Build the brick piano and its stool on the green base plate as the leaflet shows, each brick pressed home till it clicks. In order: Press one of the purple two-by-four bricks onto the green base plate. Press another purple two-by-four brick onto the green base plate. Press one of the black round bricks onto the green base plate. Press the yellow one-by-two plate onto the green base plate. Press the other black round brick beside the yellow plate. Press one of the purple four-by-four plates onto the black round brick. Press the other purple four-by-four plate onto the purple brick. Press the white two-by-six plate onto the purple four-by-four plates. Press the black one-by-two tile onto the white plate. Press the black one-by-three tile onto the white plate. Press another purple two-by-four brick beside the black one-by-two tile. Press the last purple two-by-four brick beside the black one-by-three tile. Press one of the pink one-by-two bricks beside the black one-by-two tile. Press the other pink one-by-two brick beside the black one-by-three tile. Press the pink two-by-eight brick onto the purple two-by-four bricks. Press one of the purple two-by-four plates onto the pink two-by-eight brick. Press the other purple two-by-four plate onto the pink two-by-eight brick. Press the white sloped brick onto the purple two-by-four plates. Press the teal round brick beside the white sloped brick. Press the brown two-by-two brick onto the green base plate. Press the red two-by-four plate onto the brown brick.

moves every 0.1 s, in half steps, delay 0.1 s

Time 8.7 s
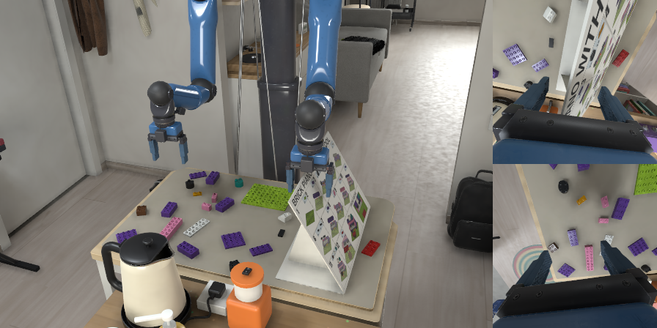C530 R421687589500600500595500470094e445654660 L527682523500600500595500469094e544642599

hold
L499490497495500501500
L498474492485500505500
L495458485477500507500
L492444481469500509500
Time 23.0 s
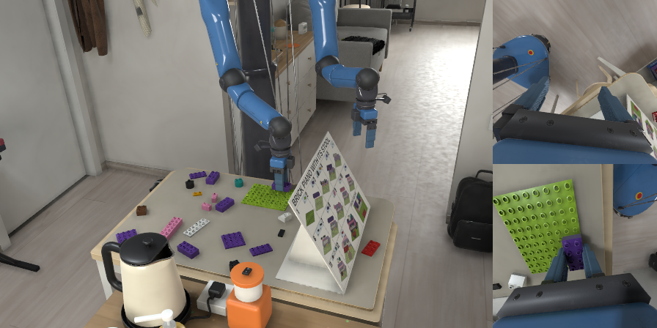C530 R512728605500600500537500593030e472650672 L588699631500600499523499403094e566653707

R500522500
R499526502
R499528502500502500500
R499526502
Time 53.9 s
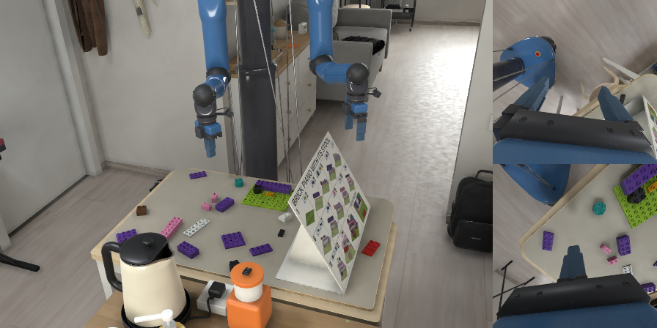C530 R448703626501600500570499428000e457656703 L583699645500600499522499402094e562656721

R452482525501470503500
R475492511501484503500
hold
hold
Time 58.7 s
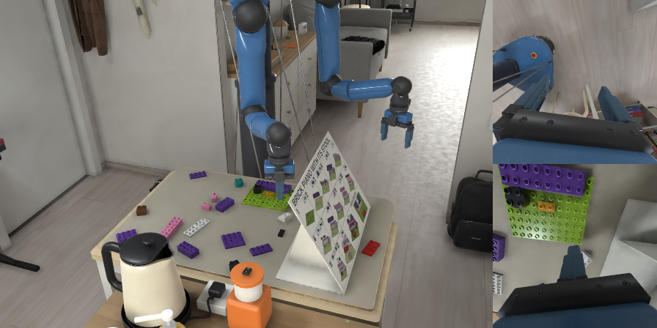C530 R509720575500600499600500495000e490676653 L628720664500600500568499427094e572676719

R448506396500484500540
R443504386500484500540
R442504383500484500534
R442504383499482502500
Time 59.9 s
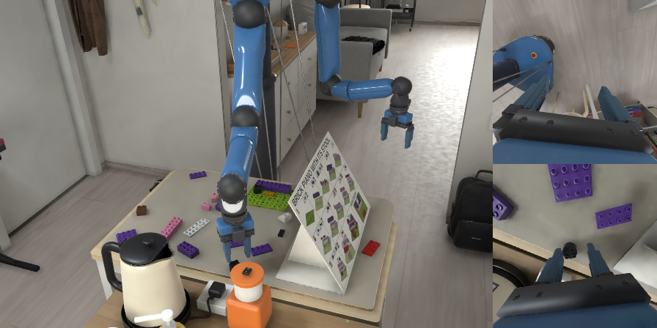C530 R475725507500600501596500529046e485654587 L628720663500600500568500427094e572676719

hold
R502500501499500502500
hold
hold
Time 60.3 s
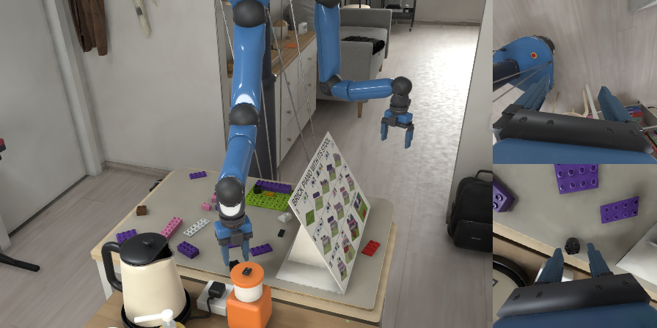C530 R474725505500600500595500530046e484651583 L628720664500600500568500427094e572676719

hold
hold
R499500502
R498500503
hold
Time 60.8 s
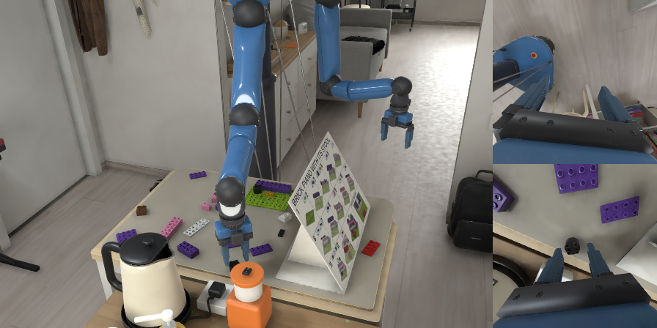C530 R474725505500600500595500530046e484651583 L628720664500600500568500427094e572676719

hold
hold
R495502501
R491506504
R493514503
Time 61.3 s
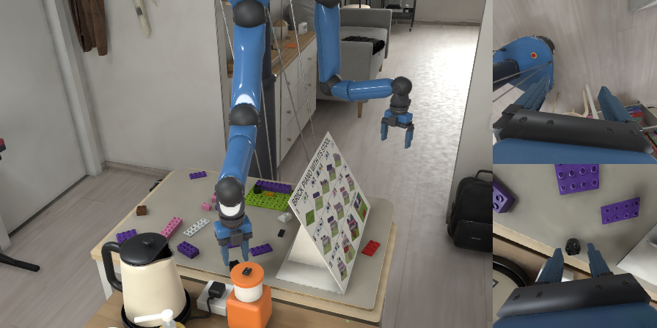C530 R474725506500600500595500530046e484652584 L628720664500600500568500427094e572676719

R496522502
R500522500
R500518500
R501512498
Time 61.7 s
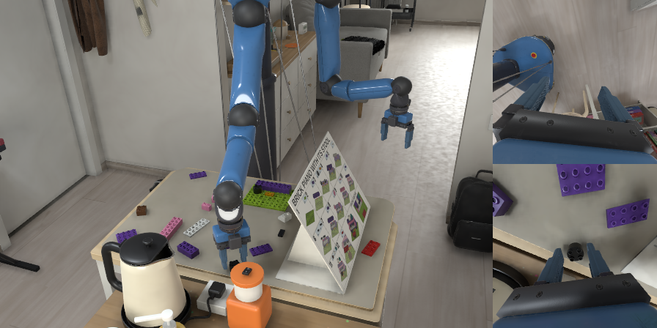C530 R473729506500600500595500530046e483651583 L628720664500600500568500427094e572676719

R500508500
hold
hold
R500500500500500500460
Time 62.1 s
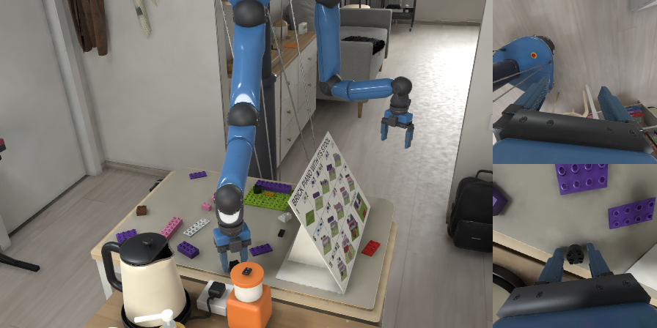C530 R473731506500600500595500530046e483650582 L628720664500600500568500427094e572676719

R500500500500500500460
R500498500500500500460
hold
hold
R500500500500500500469
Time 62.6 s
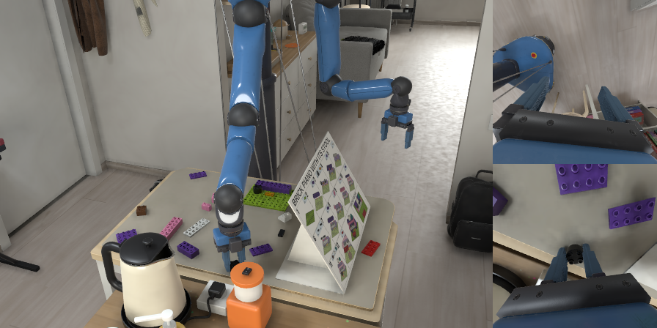C530 R473731506500600500595500530031e483650582 L628720664500600500568500427094e572676719

hold
hold
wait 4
R501478503
R502458508
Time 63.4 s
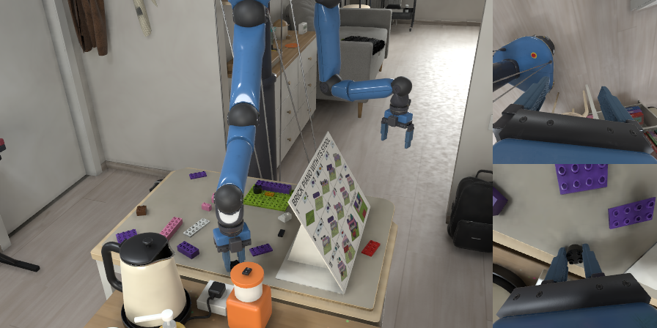C530 R473731506500600500595500530030e483650582 L628720664500600500568500427094e572676719

R511458521500498500500
R521466538500496500500
R532472564500494500500
R543476584500492500500
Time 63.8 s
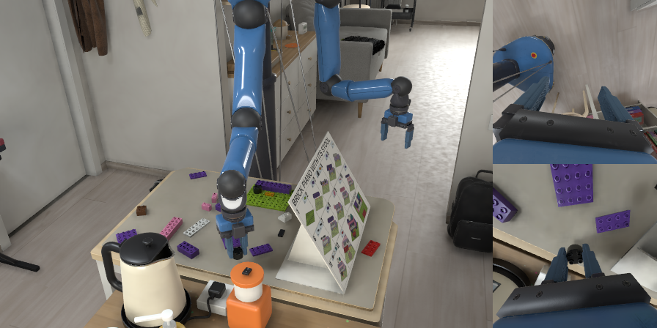C530 R476722512500600499595501532030e485657590 L628720664500600500568500427094e572676719

R551478598501490498500
R551476601503488499500
R551476598502488501500
R545480588502490501500
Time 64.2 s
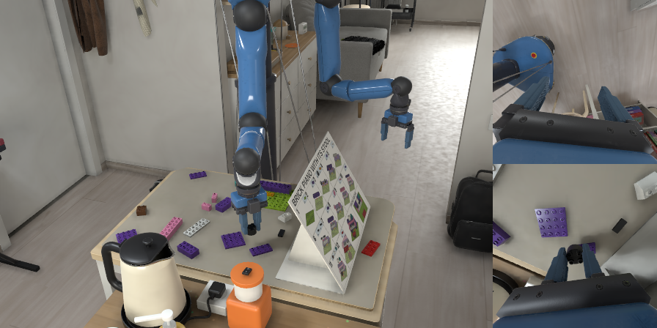C530 R486717533500600499592501539030e490669610 L628720664500600500568500427094e572676719

R532486566501494498500
R521490543501496498500
R509496520
hold
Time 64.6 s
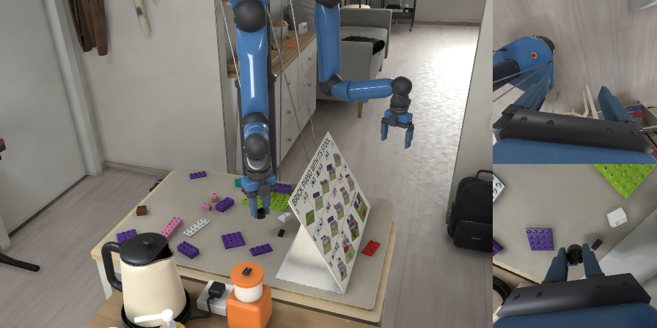C530 R493714546500600499590500543030e492674623 L628720664500600500568500427094e572676719

hold
hold
B500500499
B500500490
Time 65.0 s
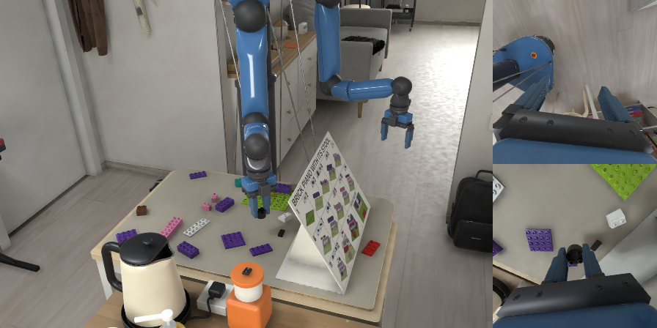C530 R493714546500600500590500543030e492674624 L628720663500600500568500427094e572676719

B500500473
R500500500 B500500456
B500500445
B500500441
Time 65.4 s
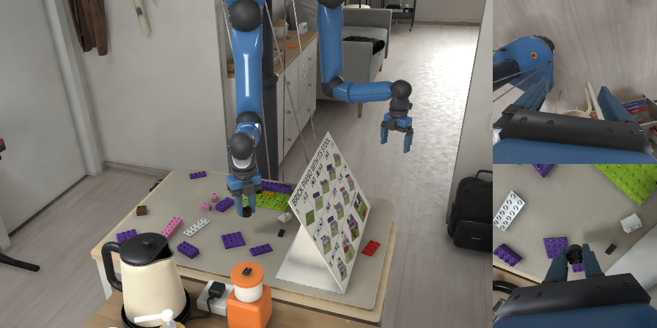C530 R478714549500600500594500534030e487674626 L624720653500600500560499420094e573676715

B500500443
B500500452
B500500467
B500500485
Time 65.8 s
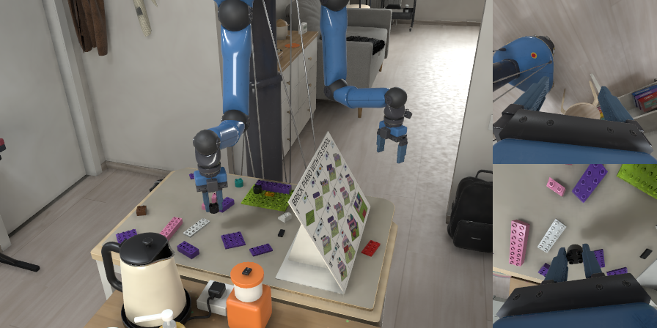C530 R454714556500600500598500519030e475674632 L615720636500600500547500412094e575676705

hold
hold
hold
hold
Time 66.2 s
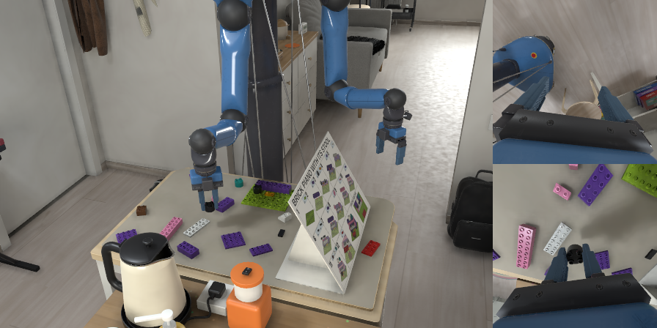C530 R453714557500600500598500517030e473674633 L614720635500600500546500411094e575676703

hold
R518502513500476500500
R540504526500450500500
R562504540500426500500
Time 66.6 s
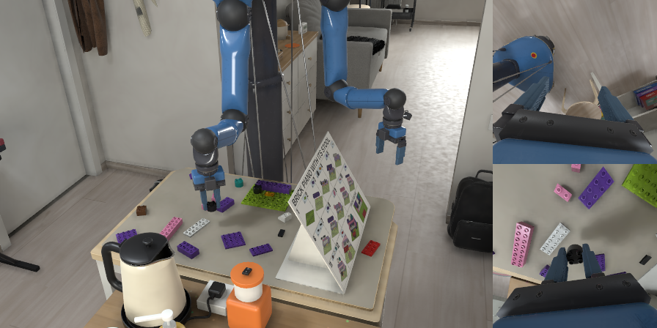C530 R456714559500600500595500530030e474674634 L614720635500600500546500411094e575676703

R576506548500406500500
R582508554500398500500
R584508555500396500500
R584508555501394498500
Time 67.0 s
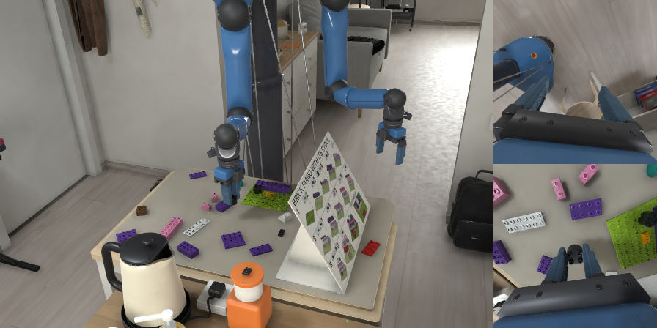C530 R472716570499600499553501585030e478676646 L614720635500600500546500411094e575676703

R585510553501394498500
R585510553500394500500
R584508555500394500500
R584508555501394498500
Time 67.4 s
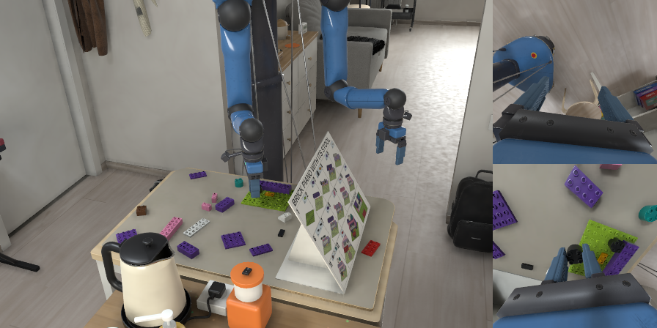C530 R491718582499600499475501597030e478677658 L614720635500600500546500411094e575676703

R583508552501398498500
R574508547501408498500
R561508539501422498500
R543514526500446500500
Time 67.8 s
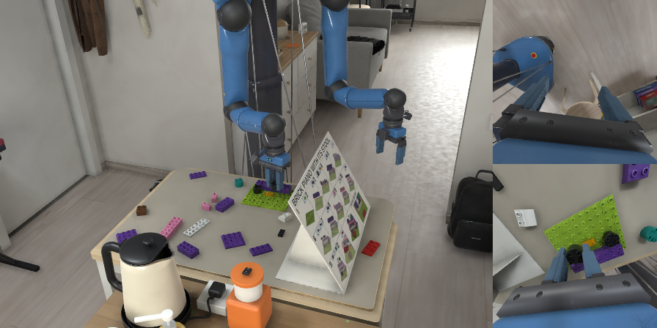C530 R508720593500600499416500555030e475676664 L614720635500600500546500411094e575676703

R524520514500470500500
R510514506501488498500
hold
R500500500500500500500
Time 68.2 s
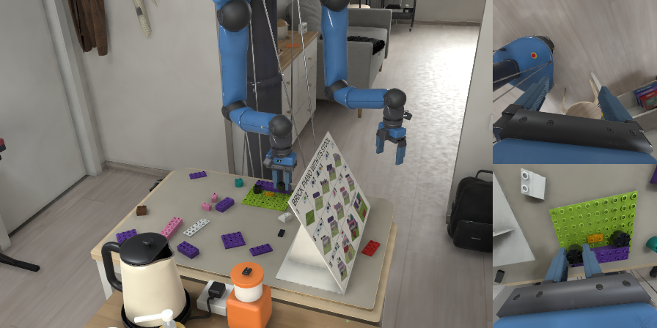C530 R512723596500600500407500537030e473676664 L614720635500600500546500411094e575676703

hold
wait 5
R502500497
R502504492500498500500
R501514494
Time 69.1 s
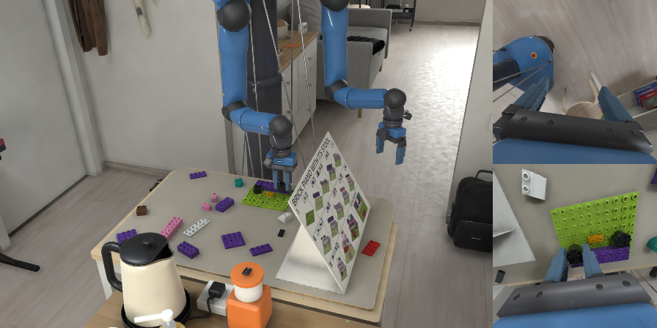C530 R513723595500600500407500537030e473676664 L614720635500600500546499411094e575676703

R500522500
R501522503
R501518503
R501512503
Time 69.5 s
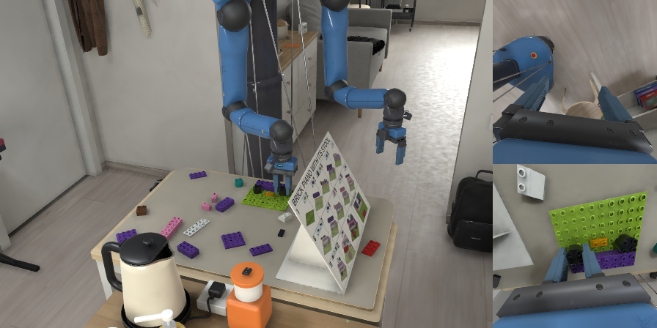C530 R513727595500600500407500536030e473676664 L614720635500600500546500411094e575676703

R499508502
R500512500
R500518500
R500520500
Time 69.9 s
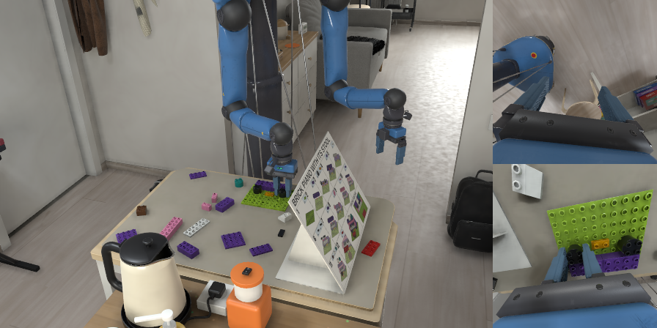C530 R513729595500600500407500536030e473676664 L614720635500600500546499411094e575676703

R500518500
R500520500
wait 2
R500510500
R500502500500500500510
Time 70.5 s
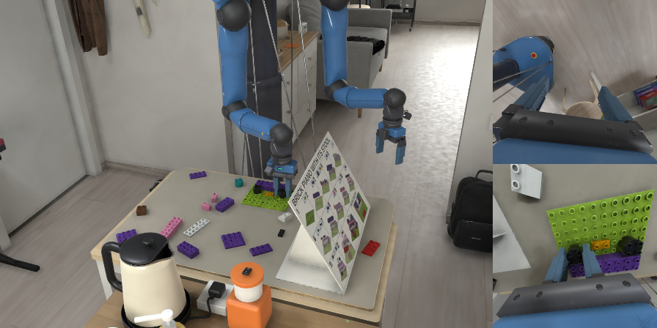C530 R513730595500600499407500536030e473676664 L614720635500600499546499411094e575676703

R500500500500500500507
hold
hold
hold
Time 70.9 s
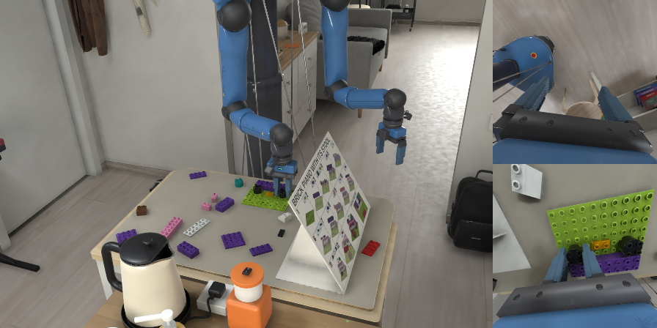C530 R513730595500600499407500536030e473676664 L614720635500600500546500411094e575677703

hold
hold
hold
R498476499
R497454498500504500540
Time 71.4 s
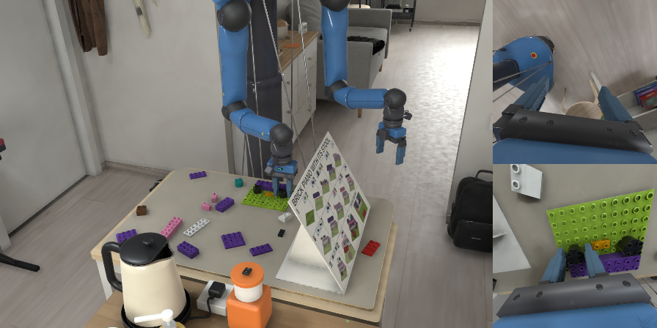C530 R513729595500600500407500536037e473676664 L614720635500600500546500411094e575676703

R491460488500514500540
R482476475500530500540
R469490455500556500540
R455500435502578501533
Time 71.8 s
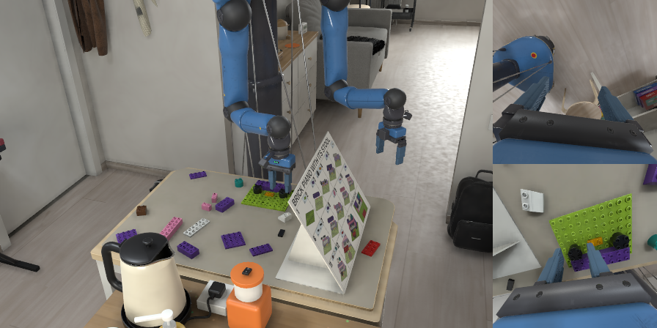C530 R510722591500600499414501551052e474676663 L614720635500600500546499411094e575676703

R446504423502592501500
R442504418500600500500
R440504417500602500500
R440504417499602502500
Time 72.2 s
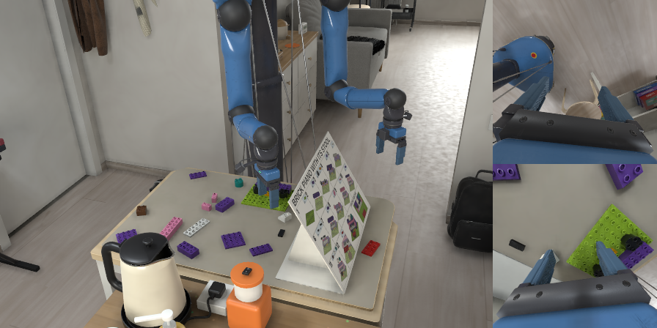C530 R498723574500600500469500595078e479677652 L614720635500600500546500411094e575676703

R440504417499602502500
R440504417499604502500
R440504417500604500500
R442504418500602500500
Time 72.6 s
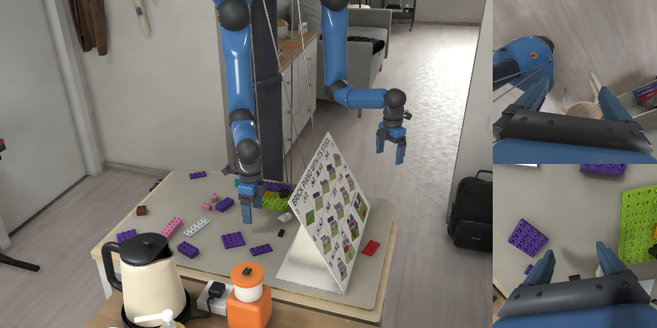C530 R485724556500600500546500589078e480675637 L614720635500600500546499411094e575676703

R444504422499596502500
R448502427499588502500
R462500447499568502500
R476500467497544501500
